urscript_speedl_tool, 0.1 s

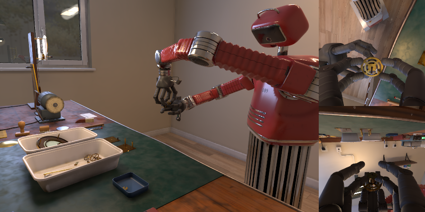R 41 234 1088, -60 0 -80, 80 0 -60, 31, tips 18 -23 147, 18 23 146, -18 14 144, -18 -12 144. L 40 206 1085, 7 99 10, -59 12 -80, 36, tips 19 26 130, 18 -25 130, -18 -24 130, -18 24 130. Camera 375, 0 20 98, 100 -2 0

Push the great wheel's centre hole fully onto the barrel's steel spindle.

speedl(in_tool([0.000, 0.000, 0.000, 0.00, 0.00, 0.00]), a=5) # right
rq_move(194) # right
set_thumb([0.000, 0.000, 0.000]) # right
set_index([0.000, 0.000, 0.000]) # right
set_middle([0.000, 0.000, 0.000]) # right
set_ring([0.000, 0.000, 0.000]) # right
speedl(in_tool([0.000, 0.002, 0.016, 0.00, 0.00, 0.00]), a=5) # left
rq_move(212) # left
set_thumb([0.000, 0.000, 0.000]) # left
set_index([0.000, 0.000, 0.000]) # left
set_middle([0.000, 0.000, 0.000]) # left
set_ring([0.000, 0.000, 0.000]) # left
